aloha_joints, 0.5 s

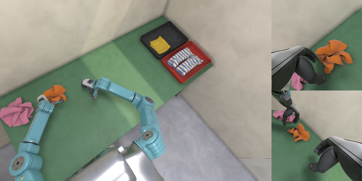R joints 42 35 -36 96 41 -64 24, 572 -197 932, 5 17 -98, 97 22 9, 41, tips 15 19 124, 21 74 125, 4 74 125. L joints 73 3 -80 48 32 -60 66, 660 57 885, 4 0 -100, -99 -14 -4, 60, tips 15 -9 124, 21 -84 125, 4 -84 125. Torso joints 347. Base. Camera 118 -84 1939, 23 -34 -91, -63 -76 13
[1.267, 0.059, -1.405, 0.844, 0.556, -1.047, 1.149, 0.62, 0.015, -0.009, 0.124, 0.021, -0.084, 0.125, 0.004, -0.084, 0.125, 0.733, 0.619, -0.625, 1.674, 0.722, -1.113, 0.421, 0.42, 0.015, 0.019, 0.124, 0.021, 0.074, 0.125, 0.004, 0.074, 0.125, 0.347, 0.000, 0.000, 0.000]

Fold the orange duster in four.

[1.265, 0.008, -1.396, 0.717, 0.557, -1.000, 1.135, 0.62, 0.015, -0.009, 0.124, 0.021, -0.084, 0.125, 0.004, -0.084, 0.125, 0.733, 0.619, -0.624, 1.673, 0.723, -1.112, 0.420, 0.43, 0.015, 0.019, 0.125, 0.021, 0.074, 0.125, 0.004, 0.075, 0.125, 0.347, 0.000, 0.000, 0.000]
